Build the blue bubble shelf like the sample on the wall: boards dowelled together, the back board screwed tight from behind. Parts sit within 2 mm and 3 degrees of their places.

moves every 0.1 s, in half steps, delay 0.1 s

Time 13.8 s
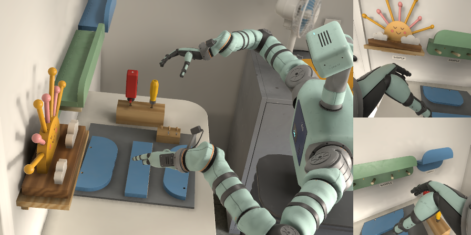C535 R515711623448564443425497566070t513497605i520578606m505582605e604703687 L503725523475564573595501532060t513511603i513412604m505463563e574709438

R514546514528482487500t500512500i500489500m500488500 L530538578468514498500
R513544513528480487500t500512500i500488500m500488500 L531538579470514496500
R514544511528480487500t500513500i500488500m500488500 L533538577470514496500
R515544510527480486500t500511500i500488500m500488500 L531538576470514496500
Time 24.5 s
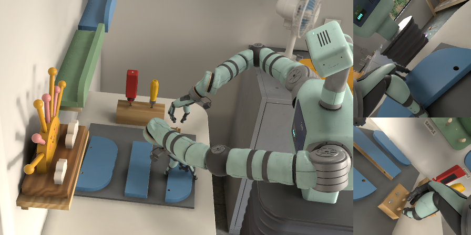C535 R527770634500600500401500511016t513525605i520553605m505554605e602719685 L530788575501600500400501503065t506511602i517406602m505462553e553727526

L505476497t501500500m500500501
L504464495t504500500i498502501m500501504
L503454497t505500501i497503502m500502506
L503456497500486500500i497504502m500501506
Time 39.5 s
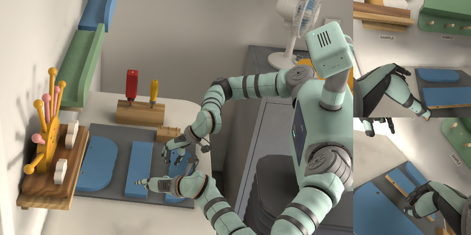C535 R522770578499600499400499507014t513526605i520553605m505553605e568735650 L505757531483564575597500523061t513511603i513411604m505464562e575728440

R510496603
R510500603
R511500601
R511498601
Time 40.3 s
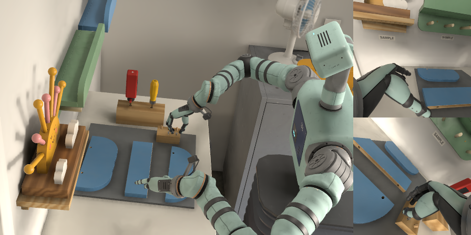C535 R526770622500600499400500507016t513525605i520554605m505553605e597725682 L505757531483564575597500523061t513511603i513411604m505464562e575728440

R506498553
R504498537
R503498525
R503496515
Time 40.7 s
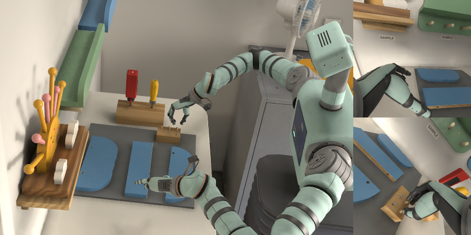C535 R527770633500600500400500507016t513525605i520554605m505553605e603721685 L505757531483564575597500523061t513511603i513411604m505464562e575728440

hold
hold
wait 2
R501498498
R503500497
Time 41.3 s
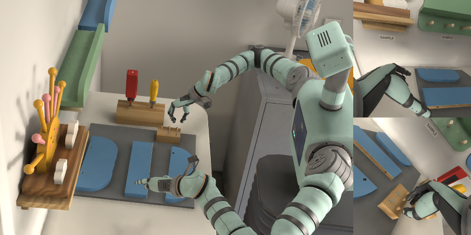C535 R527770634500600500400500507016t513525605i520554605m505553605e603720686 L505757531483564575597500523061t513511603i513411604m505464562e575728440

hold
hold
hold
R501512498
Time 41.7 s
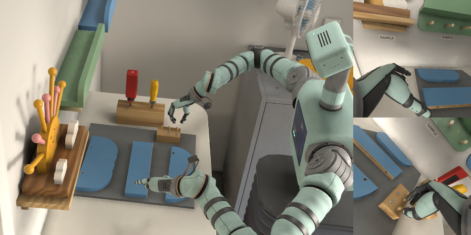C535 R527770634500600500400500507016t513525605i520554605m505553605e603720685 L505757531483564575597500523061t513511603i513411604m505464562e575728440

R501526498e497512495
R503528500
R503526500
R501520498
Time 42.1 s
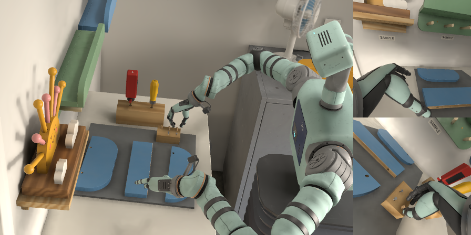C535 R527777634500600500400500507016t513525605i520554605m505553605e603723685 L505757531483564575597500523061t513511603i513411604m505464562e575728441

R501510498
R503504500
R503500500
hold
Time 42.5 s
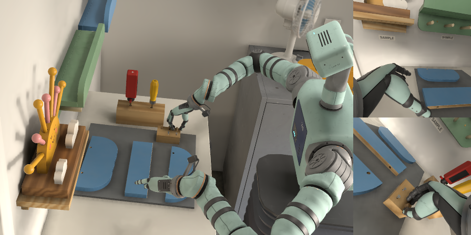C535 R527779634500600500400500507016t513525605i520554605m505553605e603725684 L505757531483564575597500523061t513511603i513411604m505464562e575728441

hold
Rt500506500i500496500m500495500
hold
Rt500506500i500496500m500494500
Rt500506500i500495500m500494500
Rt500505500m500494500
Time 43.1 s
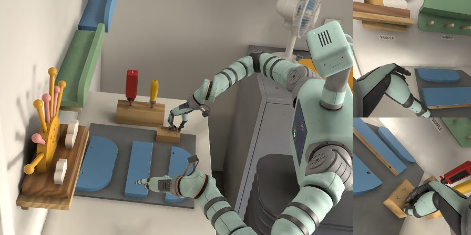C535 R527779634500600500400500507006t513531605i520550605m505548606e603725684 L505757531483564575597500523061t513511603i513411604m505464562e575728441

Rt500505500i500495500m500494500
R503494500t500502499i499499500m500499499
R501488498t500504498i499499499m500500499
R501486498
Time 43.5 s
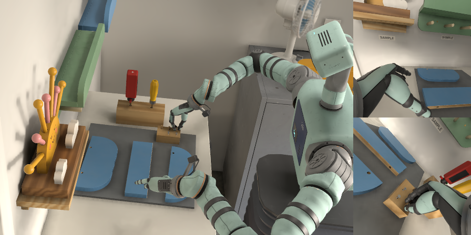C535 R527778634500600500400500507000t513533605i520548606m505544606e603724684 L505757531483564575597500523061t513511603i513411604m505464562e575728441

hold
hold
hold
R502482501
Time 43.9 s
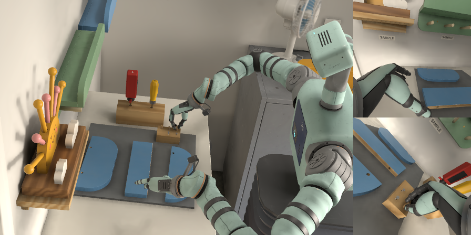C535 R527777634500600500400500507000t513534604i520549605m505544605e603724685 L505757531483564575597500523061t513511603i513411604m505464562e575728441

R501470498
R499466482
R498470460
R497482433
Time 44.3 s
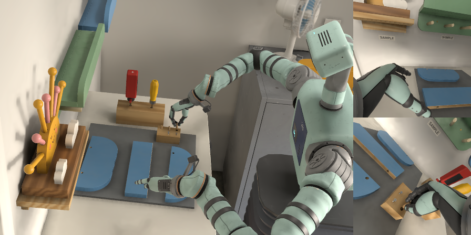C535 R526772631500600500400500507000t513534604i520549605m505544605e600722684 L505757531483564575597500523061t513511603i513411604m505464562e575728441

R494496408
R493502397
R493502394
R494500393
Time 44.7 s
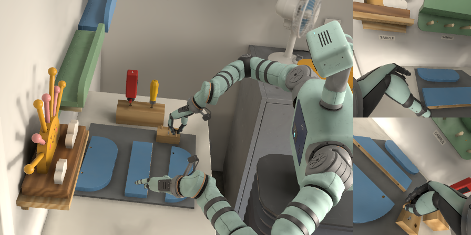C535 R525771611500600500400500507000t513534604i520549605m505544605e585731672 L505757531483564575597500523061t513511603i513411604m505464562e575728441

R495500391
R494502393
R494502393
R494500395
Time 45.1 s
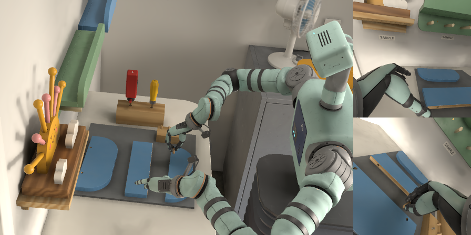C535 R523772587500600500400500507000t513534604i520549605m505544605e571737653 L505757531483564575597500523061t513511603i513411604m505464562e575728441

R494500395
R494502398e461502408
R495500407
R498502426
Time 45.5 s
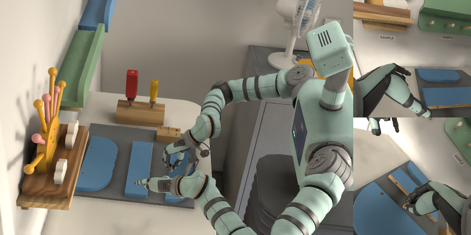C535 R521773564500600500400500507000t513534604i520549605m505544605e563738632 L505757531483564575597500523061t513511603i513411604m505464562e575728441

R498506448
R501512473
R502516491
R501510498
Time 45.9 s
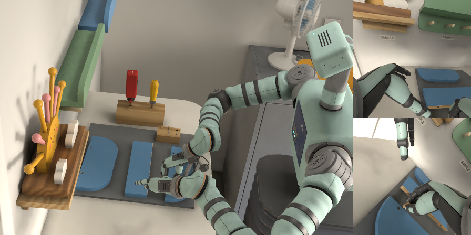C535 R521776554500600500400500507000t513534604i520549605m505544605e562739625 L505757530483564575597500523061t513511603i513411604m505464562e575728441

R502502501
Rt500502500
hold
hold
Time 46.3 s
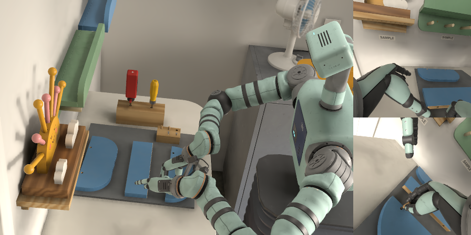C535 R520777553500600500400500507000t513534604i520549605m505544605e562740625 L505757531483564575597500523061t513511603i513411604m505464562e576728441

hold
R502496504
R503496505
hold
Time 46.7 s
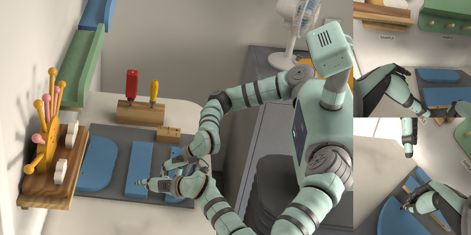C535 R520777554500600500400500507000t513534605i520549605m505544605e562740625 L505757531483564575597500523061t513511603i513411604m505464562e576728441

hold
hold
R502504501
R502510501
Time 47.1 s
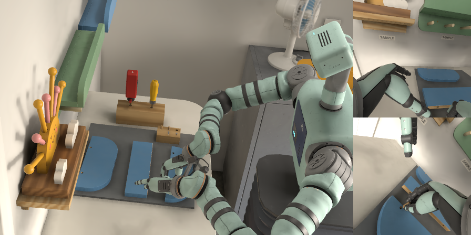C535 R520778554500600500400500507000t513534605i520549605m505544605e562740625 L505757531483564575597500523061t513511603i513411604m505464562e576728441

R502510501
R503506503
R503504503
R502504501
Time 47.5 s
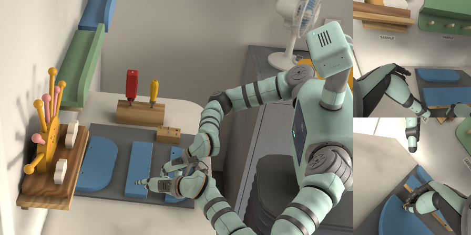C535 R520780554500600500400500507000t513534605i520549605m505544605e563741625 L505757531483564575597500523061t513511603i513411604m505464562e575728441

R502504501
R502502501
hold
hold
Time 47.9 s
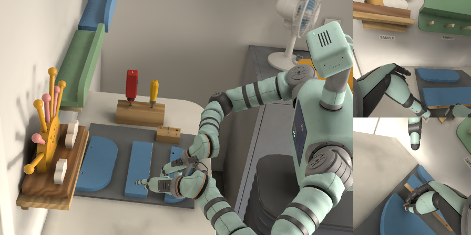C535 R520781554500600500400500507000t512533605i520548605m505544605e563741625 L505757531483564575597500523061t513511603i513411604m505464562e575728441

Rt500501500i500499500
Rt501500500i500499500
Rt500499500i500501500m500501500
Rt500498500i500502500m500502500
Rt500497500i500503500m500503500
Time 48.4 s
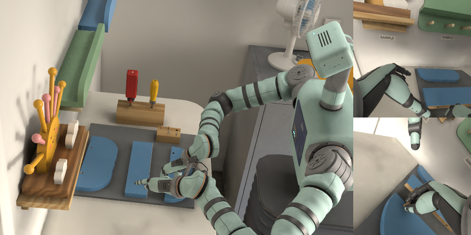C535 R520781554500600500400500507002t513532605i520549605m505544605e563741625 L505757531483564575597500523061t513511603i513411604m505464562e575728441

Rt500497500i500504500m500504500
Rt500493500i500506500m500509500
R503496503i500504500
Ri500501500m500505500
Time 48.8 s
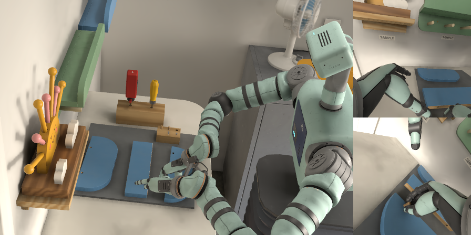C535 R520781554500600500400500507012t512528605i520554605m505551605e563741625 L505757531483564575597500523061t513511603i513411604m505464562e576728441

hold
R502496501
R502492501
R503484503492500501500
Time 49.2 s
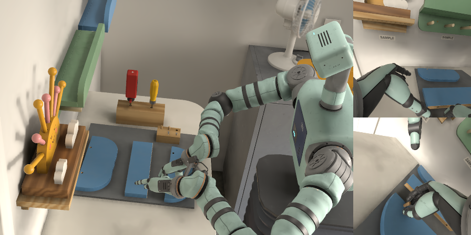C535 R520781554500600500400500507017t512525605i520554605m505554605e563741625 L505757531483564575597500523061t513511603i513411604m505464562e575728441

R503474505476500501500
R505474507468500502500
R509482505463500504500
R513490503462500503500
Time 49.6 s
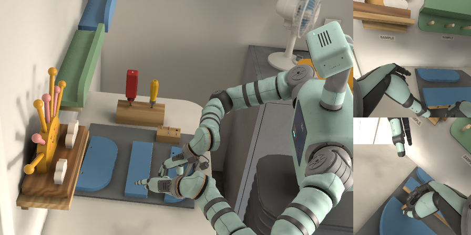C535 R521776554499598482400500507017t512525605i520554605m505554605e566743633 L505757531483564575597500523061t513511603i513411604m505464562e575728441

R514490501462500503500
R513490500462500503500e529520541
R509494502462500503500
R505500507462500503500
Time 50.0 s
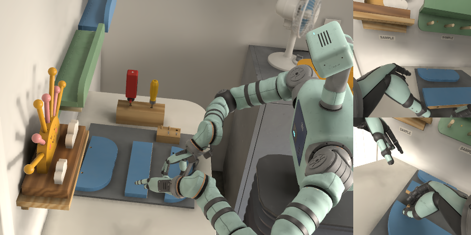C535 R523775553497589454400500507017t512525605i520554605m505554605e573748642 L505757531483564575597500523061t513511603i513411604m505464562e575728440

R504504508462500503500
R504508508462500503500
R504512508461500504500
R503516505471500505500
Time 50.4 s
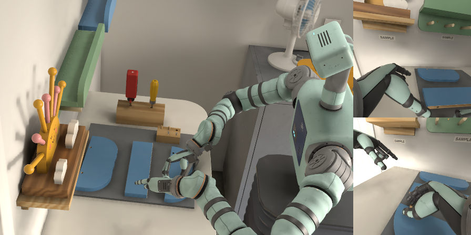C535 R523776553495572431400500507017t512525605i520554605m505554605e583756649 L505757531483564575597500523061t513511603i513411604m505464562e575728440

R503518503486500502500
R503522500m500500501
R500524500
R501526498m499501502
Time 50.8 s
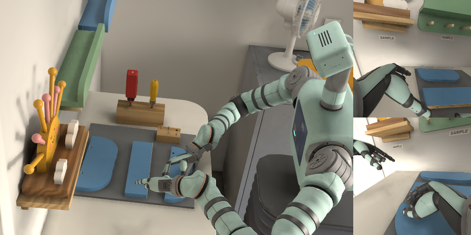C535 R524779554494564424400499507016t512525605i520554605m506552604e586758650 L506756531483564575597500523061t513511603i513411604m505464562e575728441

R501526498m499502502
R501524498m499503503
R501522498m499504503e497502497
R501494496m499504502e492492501
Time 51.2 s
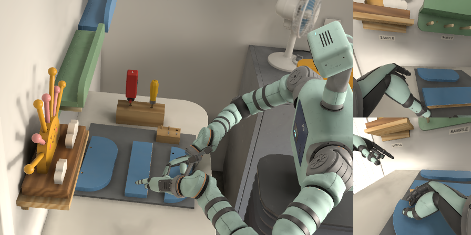C535 R524782554494564424400499507015t512524605i520553605m506551604e587759650 L505757531483564575597500523061t513511603i513411604m505464562e575728441

R503476497
R501458498506500499500m499504502
R503450503514500498500m500501500
R501454521522500498500m501499499
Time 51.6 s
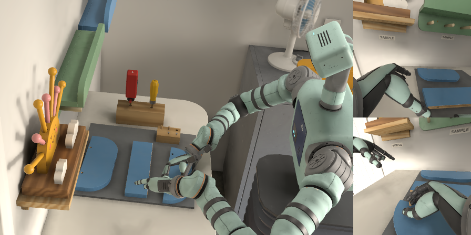C535 R523777554494567426400500508018t512524605i520553605m505556607e583755650 L505757531483564575597500523061t513511603i513411604m505464562e575728440

R500466554528500497500
R499476581530500498500
R498486596530500498500e500438561
R497492600528500497500m500499500e507436562
